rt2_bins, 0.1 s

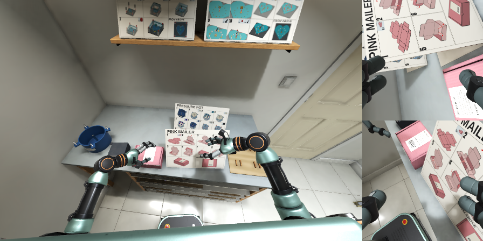R 426 -147 1139, 27 70 -66, 84 -51 -20, 80, tips 0 -49 145, 12 48 146, -12 48 146. L 469 158 1045, 51 -66 -56, -49 31 -81, 80, tips 0 49 145, 12 -48 147, -12 -48 147. Base. Head -3 48. Camera 131 -4 1691, 67 -3 -74, -5 -100 0

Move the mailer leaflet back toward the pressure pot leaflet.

0 118 127 127 128 128 120 93 128 128 128 128 128 128 128 128 128 128 128 128 128 128 128 92 128 128 128 128 128 128 128 128 128 128 128 128 128 128
